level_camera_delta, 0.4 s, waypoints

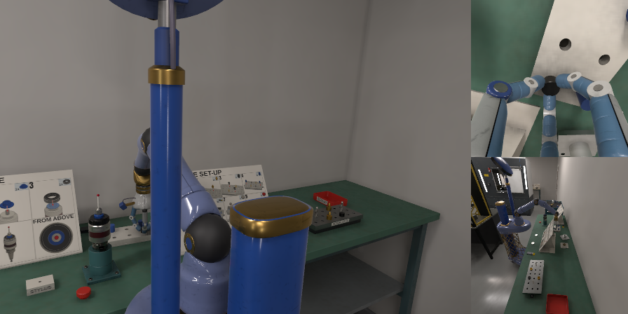R -323 599 1259, -1 100 0, -31 -1 95, 17, tips 0 -15 146, 16 9 146, -15 9 146. Base. Camera 641, 1 23 97, 100 -5 0

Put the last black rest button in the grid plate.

R503463482500500500485t500520489i476486484m525485482 B500500500
